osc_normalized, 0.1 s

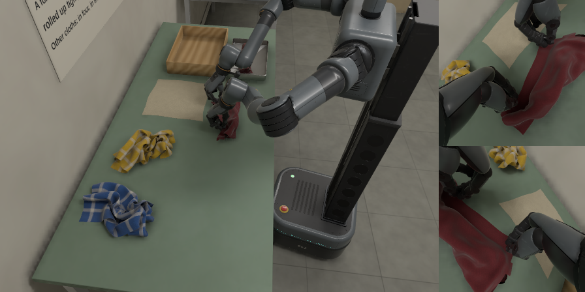R 549 47 31, -21 -14 -97, 79 56 -25, 0, tips 16 40 123, 24 52 125, 6 50 124, -13 40 64. L 479 196 31, -25 0 -97, -97 1 25, 0, tips 17 -41 123, 24 -52 124, 6 -50 124, -13 -40 65. Base. Camera 164 1127 963, 23 -64 -73, -94 -34 1

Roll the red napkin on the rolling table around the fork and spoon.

[0.000, 0.000, 0.000, 0.000, 0.000, 0.000, 1.00, 0.000, 0.000, 0.000, 0.000, 0.000, 0.000, 0.000, 0.000, 0.000, 0.000, 0.000, 0.000, 0.000, 0.000, 0.000, 0.000, 0.000, 0.000, 0.99, 0.000, 0.044, 0.017, 0.006, -0.022, 0.011, 0.000, -0.020, 0.010, 0.000, 0.000, -0.008, 0.000, 0.000, 0.000]
